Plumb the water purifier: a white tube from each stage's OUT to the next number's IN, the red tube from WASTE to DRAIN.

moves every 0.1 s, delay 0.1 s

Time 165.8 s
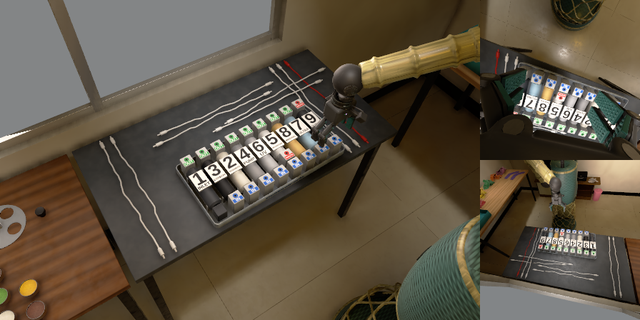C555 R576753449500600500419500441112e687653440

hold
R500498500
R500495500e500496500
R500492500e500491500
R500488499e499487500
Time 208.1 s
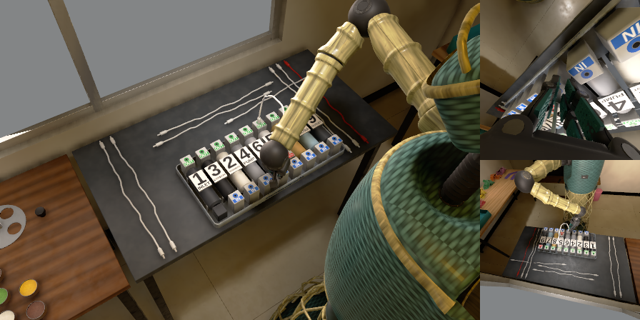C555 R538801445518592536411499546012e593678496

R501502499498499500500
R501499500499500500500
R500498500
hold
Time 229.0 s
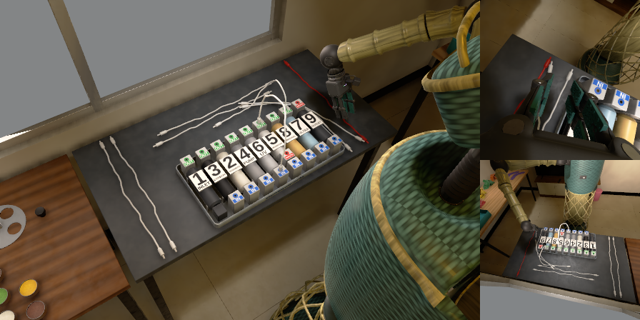C555 R607794509535586463427500431034e676675492

R475500500500496500500e477503507 B500500480
R474499500500496500500 B500500478
R474500499500496500500 B500500477
R473500500500496500500 B500500477
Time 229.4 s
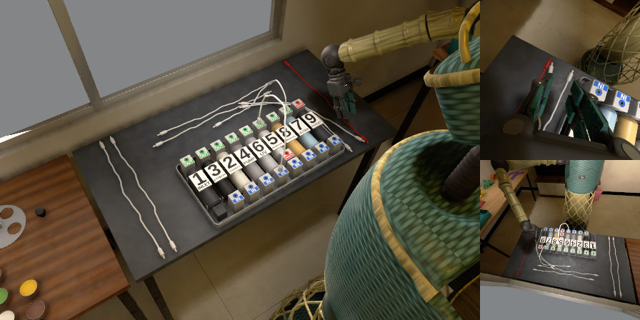C555 R608794509535586463427501432034e677675490

R471500500500496500500 B500500476
R469499500500495500500e474502507 B500500476
R469499500500495501500e474503507 B500500476
R469500500501495501500e473502507 B500500476
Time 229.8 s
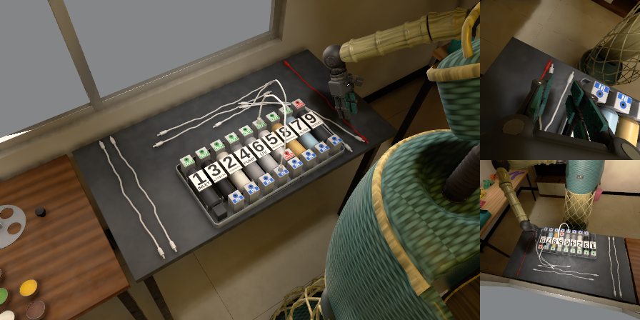C555 R609794509535586462427500432034e677675488

R469500500501495500500e472502507 B500500476
R469499500500495500500e472503507 B500500477
R468499500500496500500e474502506 B500500477
R469500500500496500500e474503506 B500500477
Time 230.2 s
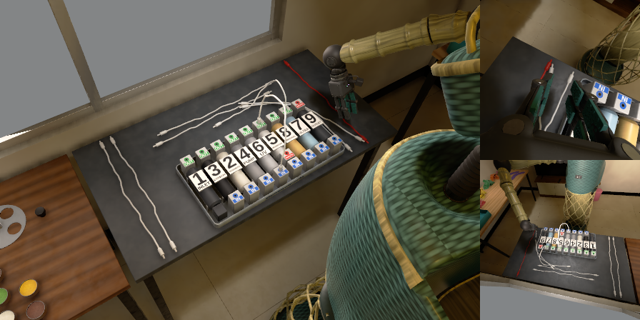C555 R609794509535586463427500432034e676676486

R471500500500495500500e474503506 B500500478
R471500500500495500500e476502505 B500500480
R471500500500496500500 B500500481
R472499500500496500500 B500500481
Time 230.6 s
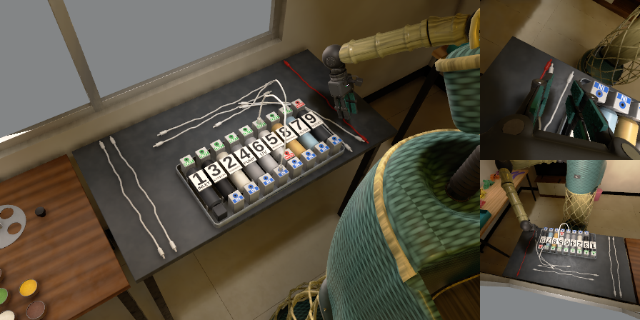C555 R609794509535586463427501432034e676677483

R475499501500496500500 B500500483
R477500500501497501500e481503504 B500500485
R477500500501497501500e484503503 B500500486
R480500500500497500500e484503503 B500500487
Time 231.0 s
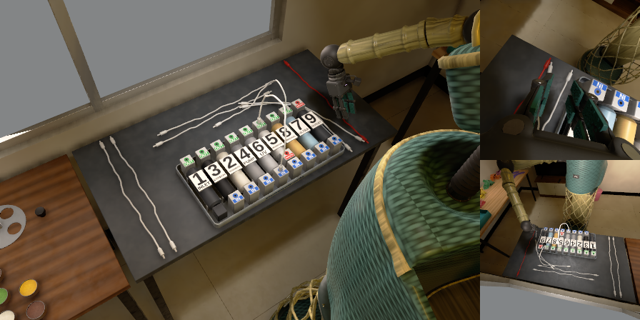C555 R607794509535586463427500431034e674678482

R482499500500497500500e484501503 B500500489
R483500500500497500500e484502503 B500500492
R485500500e488503502 B500500494
R488500500500498500500 B500500495
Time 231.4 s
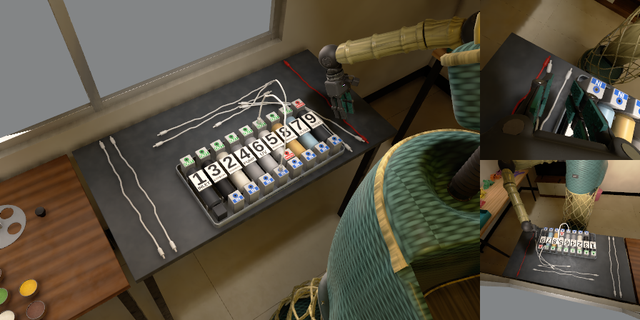C555 R605794509536586463428500431034e672679481

R492500500 B500500496
R493499500500499500500
R494500499500499500500
R494500499
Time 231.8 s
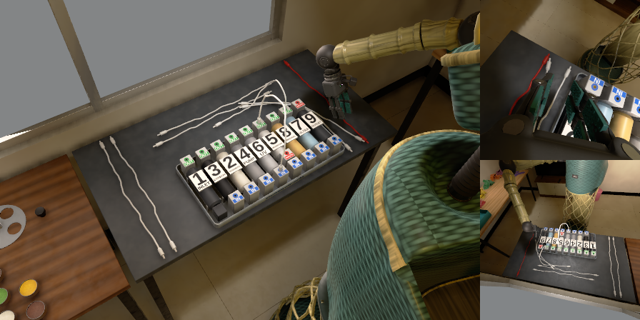C555 R603794509536586464429500430034e670679481

hold
hold
R500500500
hold
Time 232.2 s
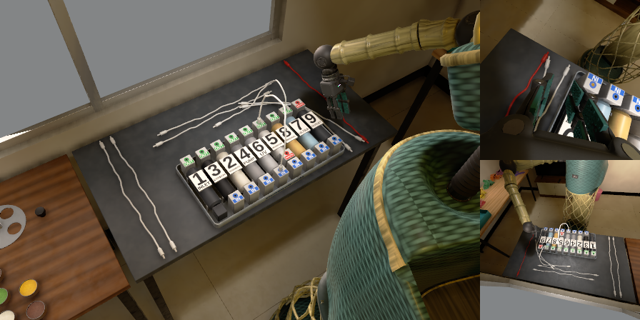C555 R602794509536586464429500429034e669679481

hold
R503500499498501499503
R520505496491504491500
R539510493482508483504e490523502
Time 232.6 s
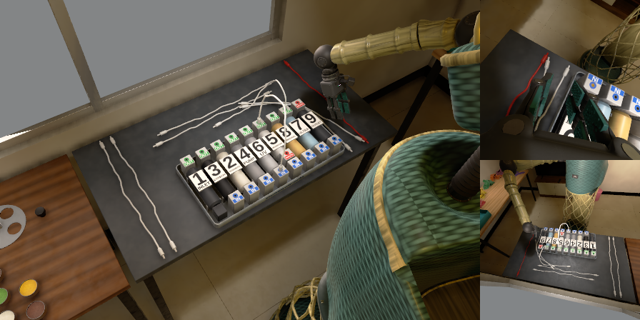C555 R603794509538584461428500430037e668680481

R546513493477510480500
R545514493476511481500e477527502
R540516494478509483503e467523502
R532517495482507486500e467525501
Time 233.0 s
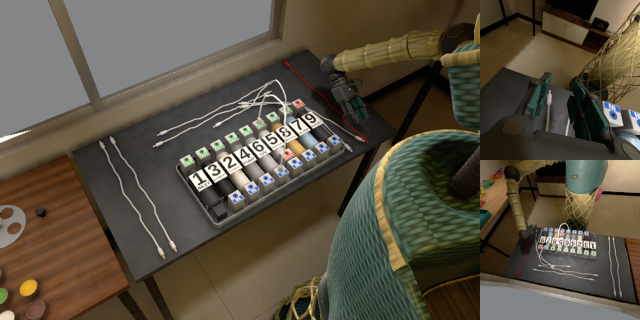C555 R623800506548554431418499442043e662690482

R522518496487505490500e472524499
R515518499492503494500e475521499
R507515499496501497500e482513498
R501510499e488507499
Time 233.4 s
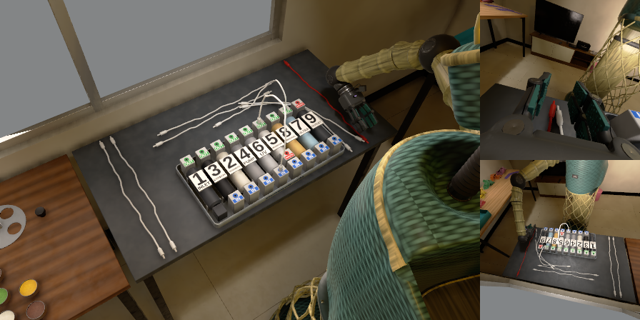C555 R631808504548535420414500449043e650700482

R499504500e492502500
Re497500500
R501500500
hold
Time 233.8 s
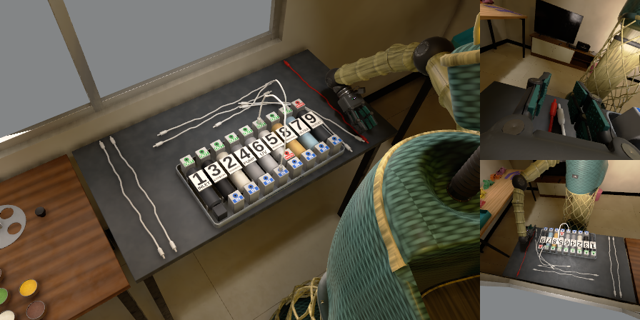C555 R631809504549534420414500448043e647702482

hold
hold
R496503504500500500494e488503499
R494508510500499500483e477511498
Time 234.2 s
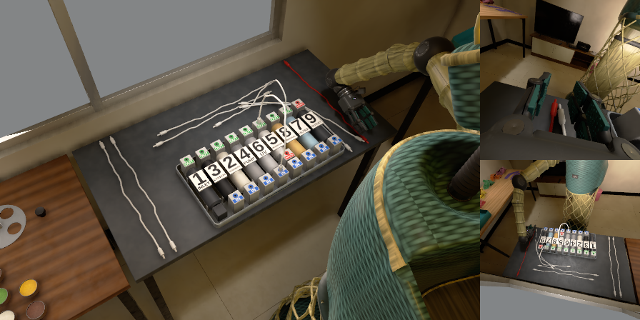C555 R632810505549534420414500448043e647702482

R490513516e473522495
R489516518501498500500e477529493
R492516513
R496514507
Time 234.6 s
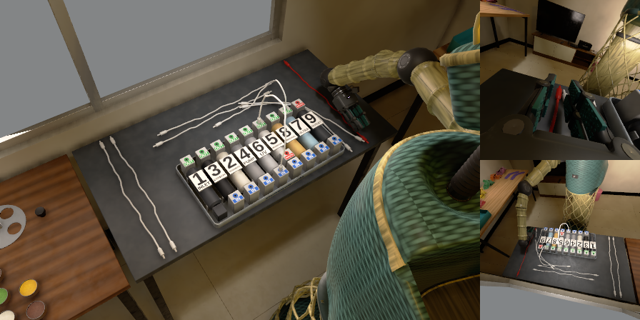C555 R628815512550535421415500447026e637710480

R501511503
R504508502500500500497
R507504504
R510501505
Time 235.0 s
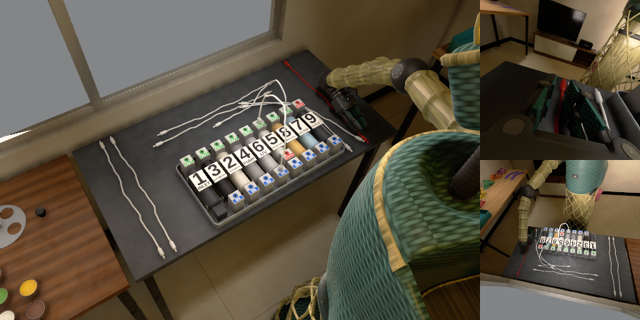C555 R628820513550535421415500447023e634718477

R509499502
R507500497
R504499493500499499500
R503499489
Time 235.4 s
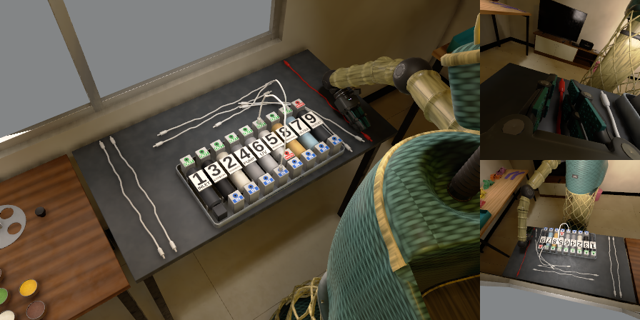C555 R632820513550535421416500447023e636718478

R504499488
R506499489
R506499492
R504500494
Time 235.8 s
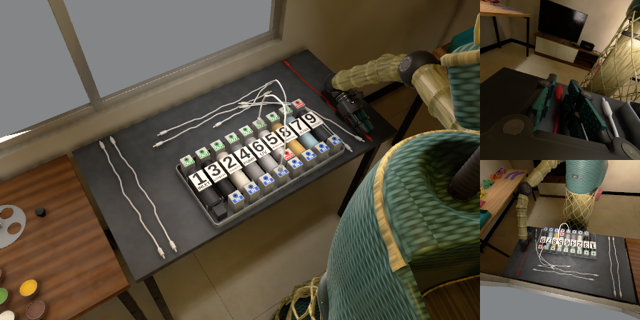C555 R634820509551534421416501446023e639713479

hold
R500499499
hold
hold
hold
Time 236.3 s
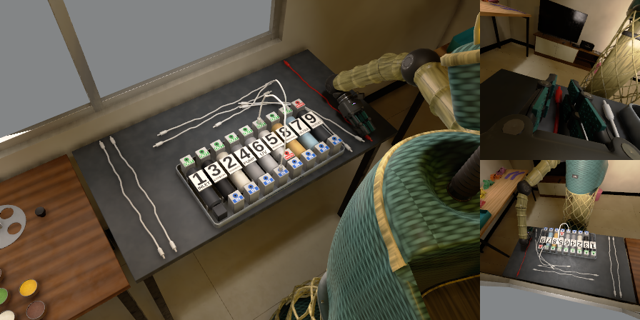C555 R635820507551534421416501446023e640711480

R500500498499498500500
R500501496499495501500
R500503496500494501500
R500503497500496500500
R500503498500498500500
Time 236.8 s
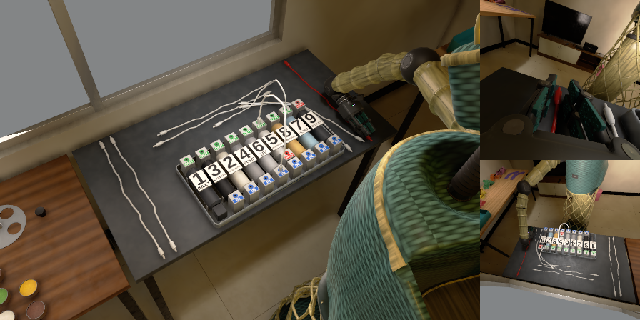C555 R635820506555534424419500441023e639710480

R500504498500499500500
hold
R500504499500500501490
R500504499500500501490
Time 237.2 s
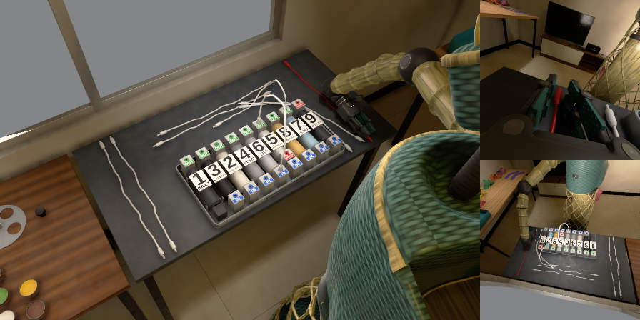C555 R635820506557534425420500440023e638710480

R500504498500500501490
R499504498500500501493
R499504498500500501493
R499504498500500501493
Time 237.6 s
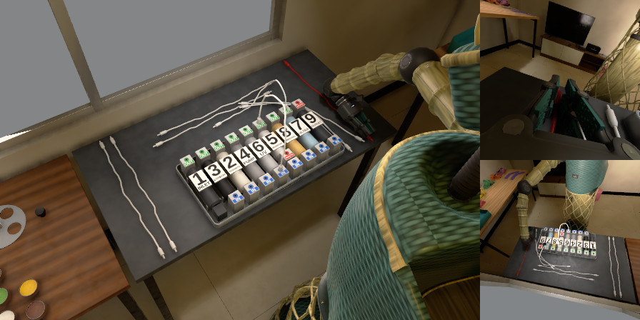C555 R635821506557534425420500440013e638710480

hold
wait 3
R500500500500500500500
hold
hold
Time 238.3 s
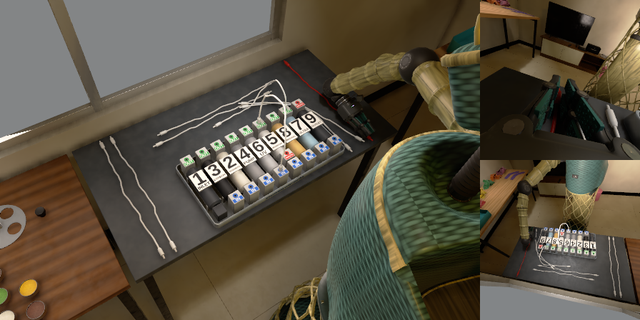C555 R635821506557534425420500439012e638710480

hold
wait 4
R500500500500500500510
hold
hold
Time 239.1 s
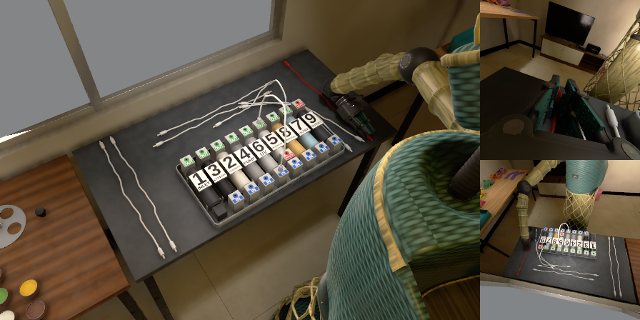C555 R635820506557534425420500440018e638710480

hold
hold
R499499499
R498498499500500501500
R497499500
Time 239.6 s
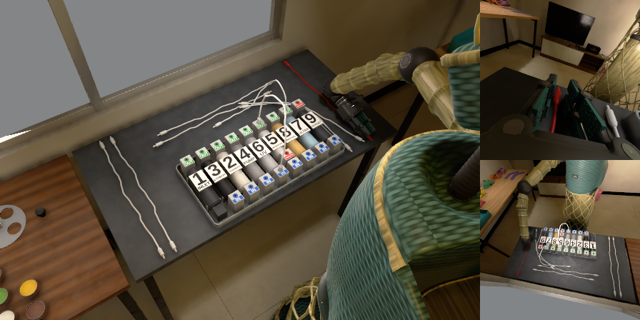C555 R635820506557534425420500439022e638710480

R498501501
R499503501
R500502500
R500502500500500500478
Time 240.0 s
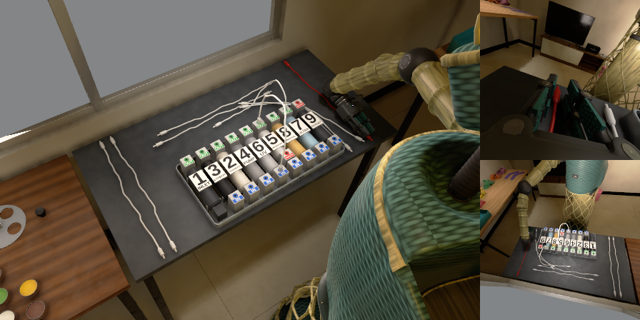C555 R635820506557534425420500440022e638710480

hold
hold
hold
hold
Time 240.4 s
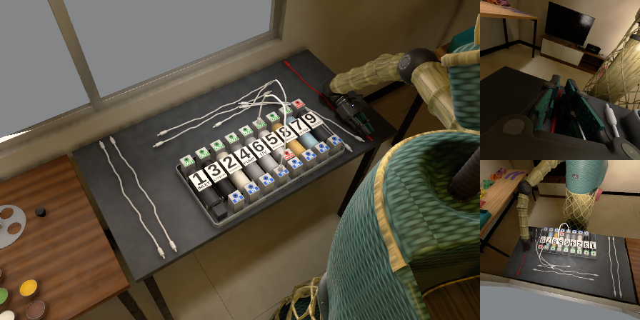C555 R635821507557534425420500440012e638711480

R499502499
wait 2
R499498499
R499493499
R503484498502500502500
R509477495504501503500
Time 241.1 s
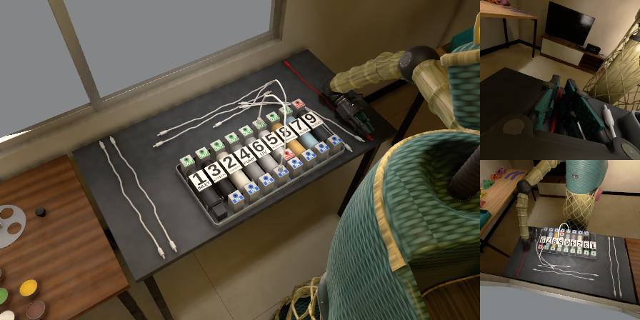C555 R635819506557534425420500439012e638709480

R520473490509501507500
R530473485513501510500e554429505
R539474480518501514500e570423497
R545477475520501516500e579424487
